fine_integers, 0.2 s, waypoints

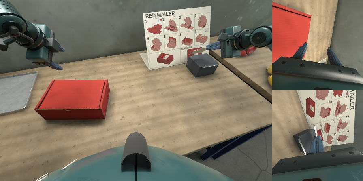R 649 -339 967, 75 28 -60, 59 14 80, 0. L 527 292 989, 52 1 -85, 85 1 52, 67. Base. Head 0 48. Camera 108 0 1270, 67 0 -74, 0 -100 0
64885,-33860,96717,14676,19615,10237,21,52703,29215,98857,18964,19246,5441,6679,0,0,0,-6,8367

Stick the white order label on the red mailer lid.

62902,-28927,96648,15241,19529,9894,92,52715,29186,98855,18968,19245,5442,6679,-1,-7,-2,3,8355
